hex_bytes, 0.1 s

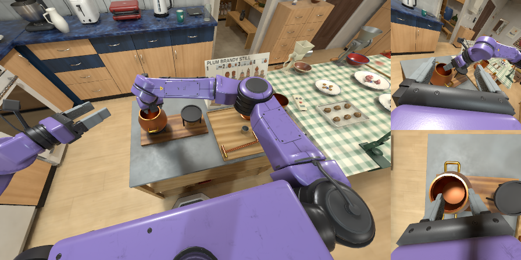R -205 478 430, -20 90 39, 89 0 45, 58. L -318 318 279, 52 19 84, 85 -24 -47, 94. Base. Camera 1448, 0 84 54, 100 0 0

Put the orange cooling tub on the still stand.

7B79277D67F0802820634800800800800800800000800800800
